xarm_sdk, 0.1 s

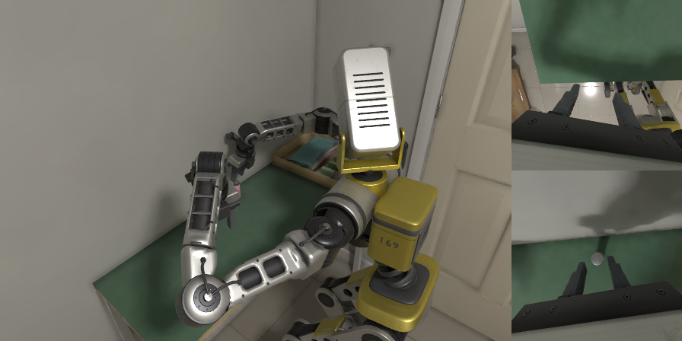R 556 -74 108, 34 2 -94, 4 -100 0, 39. L 307 288 243, 8 -3 -100, -33 -94 0, 61. Base. Camera -216 758 886, 52 -64 -56, -80 -60 -6
right.set_servo_cartesian([555.7, -73.5, 108.0, -179.8, -20.1, 2.4])
right.set_gripper_position(301)
left.set_servo_cartesian([307.1, 287.6, 242.9, -179.9, -4.8, -19.5])
left.set_gripper_position(474)
base.move(0.0, 0.0, 0.0)

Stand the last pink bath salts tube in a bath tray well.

right.set_servo_cartesian([561.3, -74.0, 93.0, -179.8, -20.2, 2.9])
left.set_servo_cartesian([307.3, 287.5, 243.2, -179.9, -4.8, -19.5])
